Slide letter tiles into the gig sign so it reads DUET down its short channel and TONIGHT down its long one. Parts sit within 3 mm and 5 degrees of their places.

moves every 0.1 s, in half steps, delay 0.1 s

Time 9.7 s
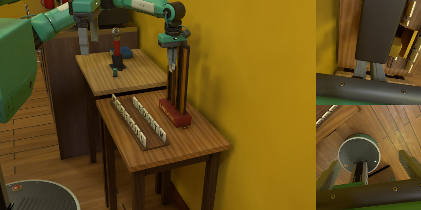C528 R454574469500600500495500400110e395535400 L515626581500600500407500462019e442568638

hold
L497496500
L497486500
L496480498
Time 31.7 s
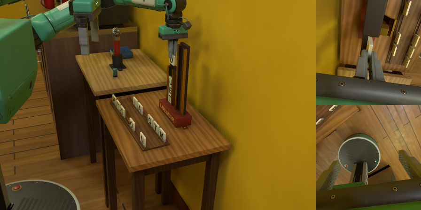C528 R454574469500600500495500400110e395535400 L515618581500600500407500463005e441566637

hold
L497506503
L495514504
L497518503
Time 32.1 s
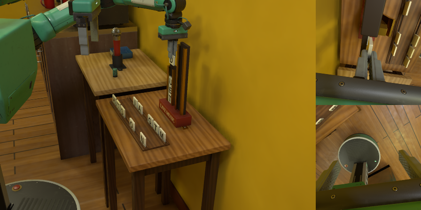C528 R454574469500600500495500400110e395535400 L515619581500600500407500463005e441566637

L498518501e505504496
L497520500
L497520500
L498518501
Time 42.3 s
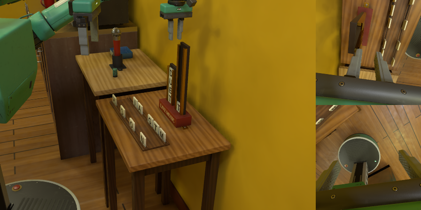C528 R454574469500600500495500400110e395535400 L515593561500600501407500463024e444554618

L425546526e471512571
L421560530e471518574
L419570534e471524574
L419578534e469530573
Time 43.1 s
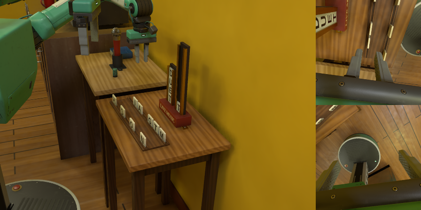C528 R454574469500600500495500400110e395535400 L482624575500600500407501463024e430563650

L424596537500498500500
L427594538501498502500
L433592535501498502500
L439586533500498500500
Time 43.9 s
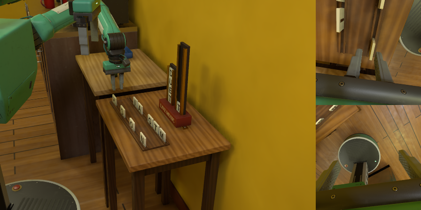C528 R454574469500600500495500400110e395535400 L457660589500600500408500460024e417581669

L481528511
L491512505
hold
L497498500
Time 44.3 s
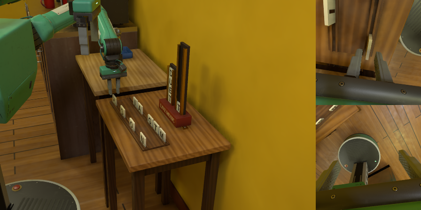C528 R454574469500600500495500400110e395535400 L452667591500600500409500459024e415584672

hold
L499502498
L499512498500498500500
L499520498500496500500
L498524501
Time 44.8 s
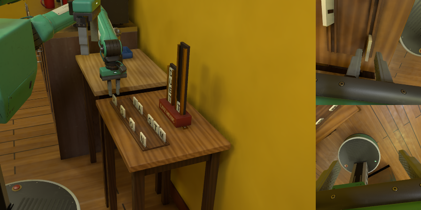C528 R454574469500600500495500400110e395535400 L452669591500600500409500459024e415584671

L497522500
L497514500
L499506498500500500476
hold
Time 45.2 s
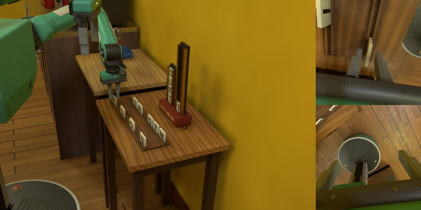C528 R454574469500600500495500400110e395535400 L452673591500600500409500458024e416586671

hold
hold
L499494498
L499488498
L498476501
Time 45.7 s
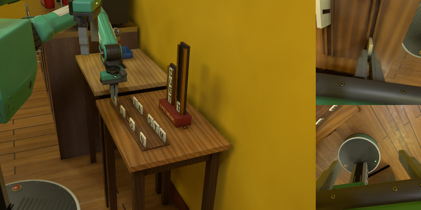C528 R454574469500600500495500400110e395535400 L452673591500600500409500458005e417586671

L498462501
L505446496
L515434490e501468494
L528422484500502500500e510460484
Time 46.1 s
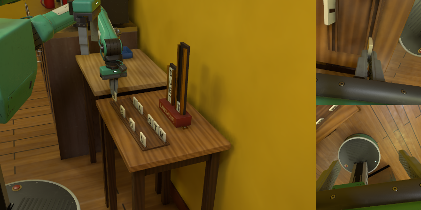C528 R454573469500600500495500400110e395535400 L453665591500600500409500458005e415584672

L540412479e516460479
L551404473e526456468
L560400468500502500500e532450460
L566396466e535452455
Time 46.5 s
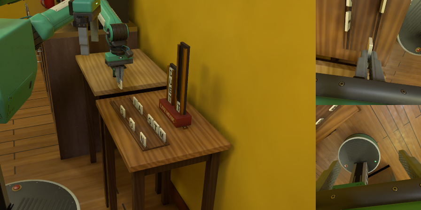C528 R454574469500600500495500400110e395535400 L461647587500600500409500459005e417575667

L571394464500502500500e539452447
L574396461502502499500e541452440
L579396460502502499500e543454436
L580398459499504498500e543458430
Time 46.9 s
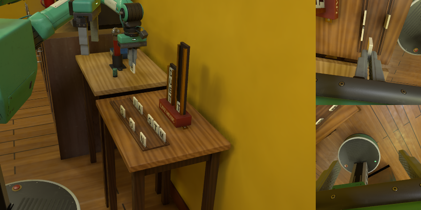C528 R454574469500600500495500400110e395535400 L476625579499600500408500460005e425565656

L583402459e544460424
L584408461
L586414462502502499500
L584422464
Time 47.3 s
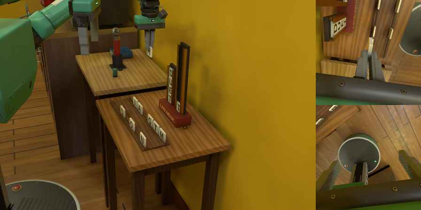C528 R454573469500600500495500400110e395535400 L494604571499600500408499462005e434556641

L583434465
L577448467
L569464474
L561480480
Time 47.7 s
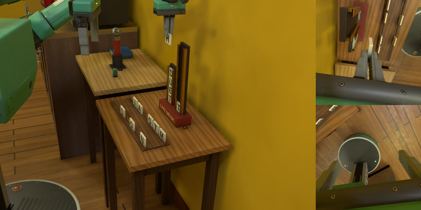C528 R454574469500600500495500400110e395535400 L510591564499600500407499463005e442553622

L552498488
L533504493
L513504500
hold
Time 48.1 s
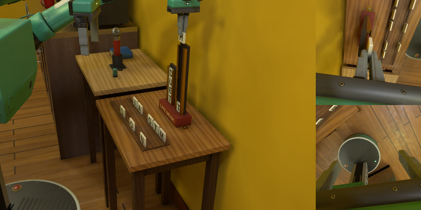C528 R454574469500600500495500400110e395535400 L522588559499600500407499463005e448554609

L497498503
hold
L498504501
L495510504
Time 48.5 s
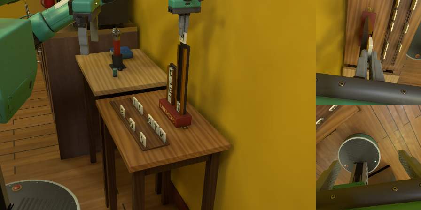C528 R454573469500600500495500400110e395535400 L523588559500600500407500463005e448555609

L495516504
L497518503
L500520503e501506502
L500520503
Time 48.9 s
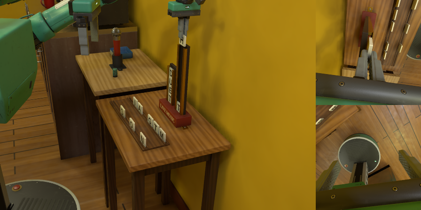C528 R454574469500600500495500400110e395535400 L523591559500600500407500463005e448556610

L497516503
L496512501
L497506500
L497502500
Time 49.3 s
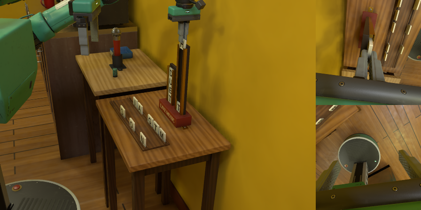C528 R454574469500600500495500400110e395535400 L524595560500600500407500462005e448556612

hold
hold
L497498503500500500519
hold
hold
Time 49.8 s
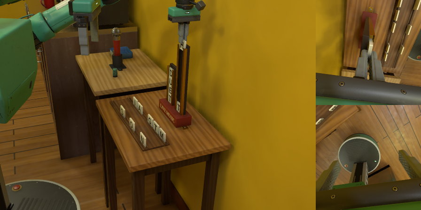C528 R454574469500600500495500400110e395535400 L524595560500600500407500462005e448557612

hold
L497494500
L497484500
L490480498
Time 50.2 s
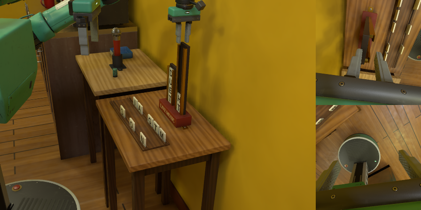C528 R454574469500600500495500400110e395535400 L524595560500600500407500462024e448556612

L476482494
L464492488
L453506482
L449526480
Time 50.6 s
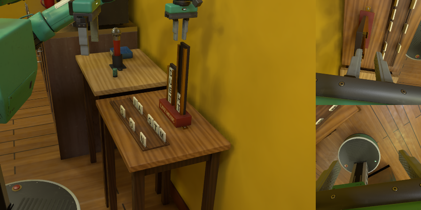C528 R454574469500600500495500400110e395535400 L521592558500600501407500462024e446554613

L449548480
L452570483
L455588483498498501500e502522527
L457600483
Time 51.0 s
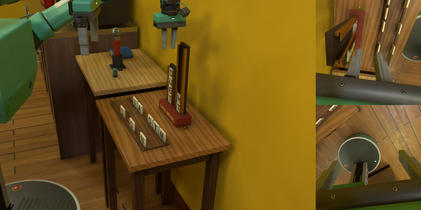C528 R454574469500600500495500400110e395535400 L511600554500600501407500463024e445556620

L460610484500498500500
L464618485500498500500
L468622487
L473620489e517544502
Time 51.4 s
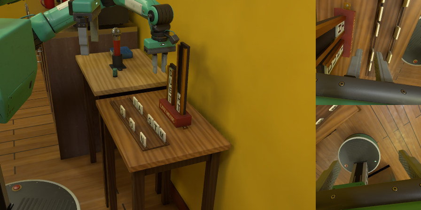C528 R454574469500600500495500400110e395535400 L501626550500600501408500461024e447563625

L475616489500498500500
L477608491
L479600491
L484584493497498500500
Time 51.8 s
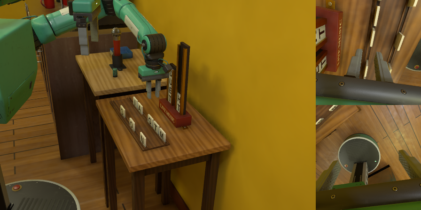C528 R454574469500600500495500400110e395535400 L496651548500600501408500460024e450572624

L487566497
L492542499
hold
hold
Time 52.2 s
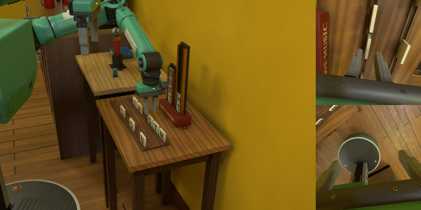C528 R454574469500600500495500400110e395535400 L494666547500600500409500459024e453580624

hold
L498498501
hold
L500500500
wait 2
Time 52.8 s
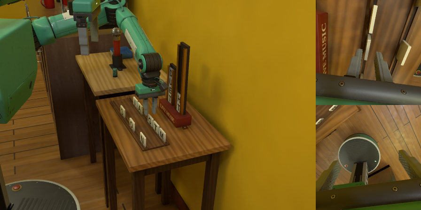C528 R454574469500600500495500400110e395535400 L494667546500600500409500459024e453580624

hold
L500506503500498500500e504500492
L500516503
L500522503
L498524501
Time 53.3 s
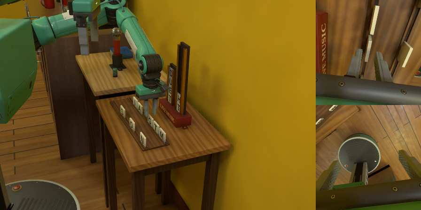C528 R454573469500600500495500400110e395535400 L494668547500600500409500458024e453580623

L498518501
L498512501500498500476
hold
hold
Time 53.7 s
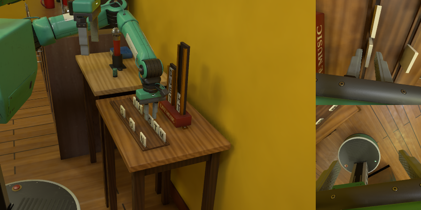C528 R454574469500600500495500400110e395535400 L494673547499600500409500458020e454582623

hold
hold
L498490501
L498480501
L497468500
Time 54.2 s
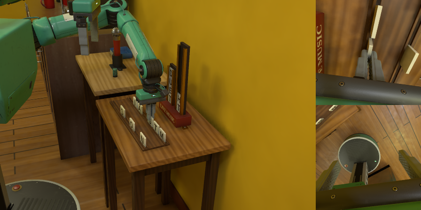C528 R454574469500600500495500400110e395535400 L494672547499600500409500458005e454582623

L498454501
L503434503500502500500
L508414506
L515396508e484454503
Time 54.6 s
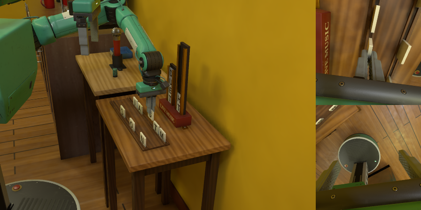C528 R454574469500600500495500400110e395535400 L495665547500600500409500458005e452578624

L520382512502502499500
L524374514
L527370514500502500500
L533368514500502500500
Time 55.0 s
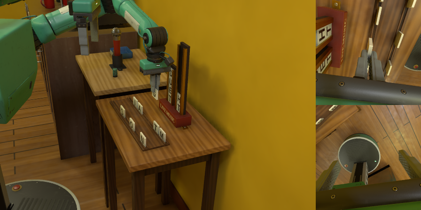C528 R454574469500600500495500400110e395535400 L498642549500600500409500459005e448568625

L535370517e489454478
L538374518500502500500e491456471
L538378518500504500500
L541390518
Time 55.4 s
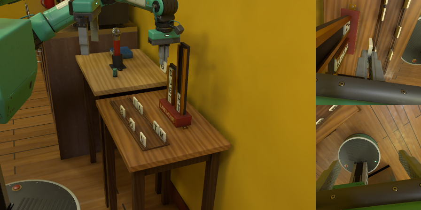C528 R454574469500600500495500400110e395535400 L507611552500600500408500461005e445558622

L544404518502502499500
L544426521502502499500
L542446519
L539472519
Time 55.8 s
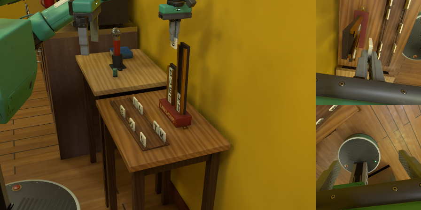C528 R454574469500600500495500400110e395535400 L515592556500600500407500462005e445553614

L534494516
L519504510
L504502505
hold
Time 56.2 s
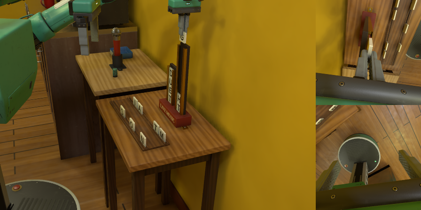C528 R454574469500600500495500400110e395535400 L524588559500600500407500463005e448554609

hold
hold
hold
L497506503
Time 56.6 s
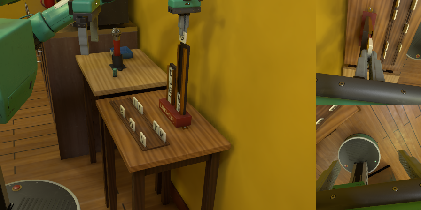C528 R454574469500600500495500400110e395535400 L523588559500600500407500463005e447554609

L497514503
L497520503
L498522501
L500522503
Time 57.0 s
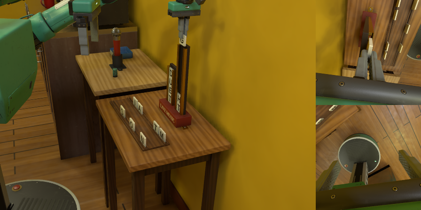C528 R454574469500600500495500400110e395535400 L523591559500600500407500463005e448555610

L500522503
L497518503
L497512503
hold
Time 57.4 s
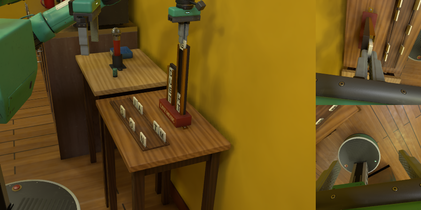C528 R454574469500600500495500400110e395535400 L524596560500600500407500462005e448557612

hold
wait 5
L494496502500500500519
hold
L497498503
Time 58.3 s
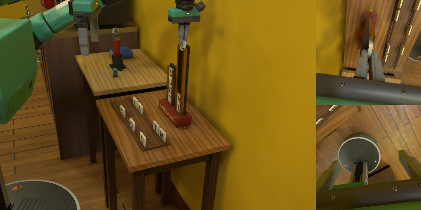C528 R454574469500600500495500400110e395535400 L524596559500600500407500463008e448558612

hold
L498494501
L497484500
L488478502
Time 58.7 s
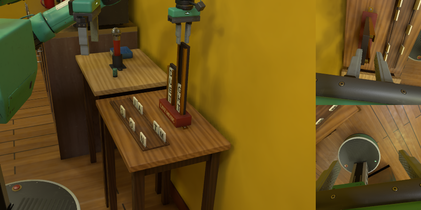C528 R454574469500600500495500400110e395535400 L524596560500600500407500462024e448557612

L474480503500502500500e489484509
L460490508
L448500510
L439518514
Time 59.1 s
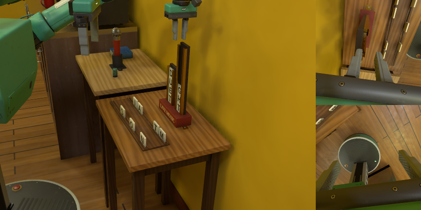C528 R454574469500600500495500400110e395535400 L519592560500600500407500463024e446554615

L436534520
L437552524
L438568529
L438584531e479528565
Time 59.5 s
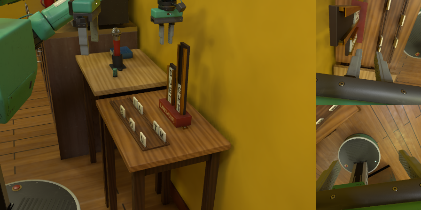C528 R454574469500600500495500400110e395535400 L508598563500600501407500463024e440555629

L440594534e479532562
L444600536e479538559
L446604538498498501500e481544555
L448608538498496501500e483546551
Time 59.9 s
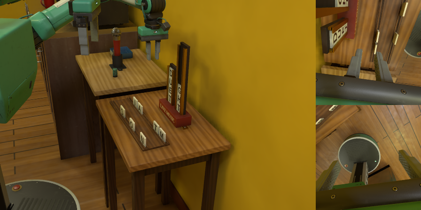C528 R454574469500600500495500400110e395535400 L494620571500600500407500463024e435562643

L453608537e485546544
L457606536500498500500
L460602533500498500500
L463594531500498500500
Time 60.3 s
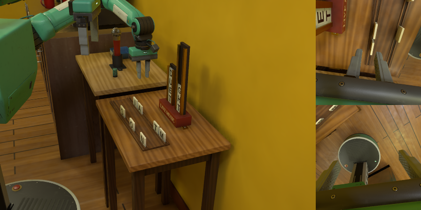C528 R454574469500600500495500400110e395535400 L484643579500600500408500461024e431571654

L469582528500498500500
L474568525e493526516
L480554519500498500500
L486534512
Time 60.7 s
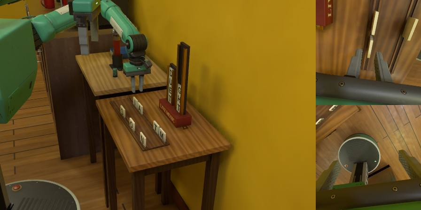C528 R454573469500600500495500400110e395535400 L478662585500600500408500460024e429580659

L494514505
hold
L499498498
hold
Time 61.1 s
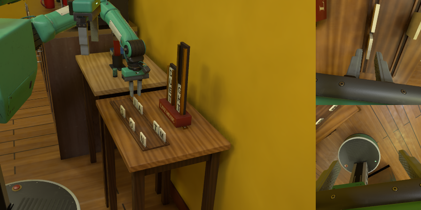C528 R454574469500600500495500400110e395535400 L477666587500600500409500459024e428581661

hold
hold
L500498497
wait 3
L496508498500498500500
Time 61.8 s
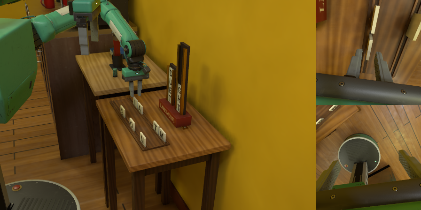C528 R454574469500600500495500400110e395535400 L477666586500600500409500459024e429581660

L496518498500496500500
L496524498
L497524500
L497518500
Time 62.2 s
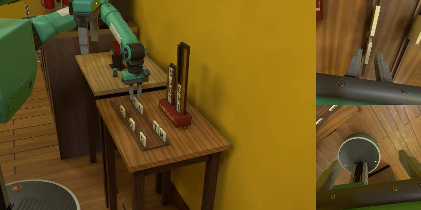C528 R454574469500600500495500400110e395535400 L476670586500600500409500458024e430583660

L499512498500500500476
hold
L498500501
hold
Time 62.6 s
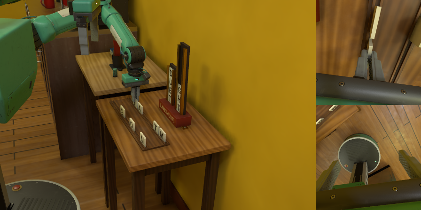C528 R454574469500600500495500400110e395535400 L476673586499600500409499458005e430584659

L498496501
L499490498
L499482498
L497468500
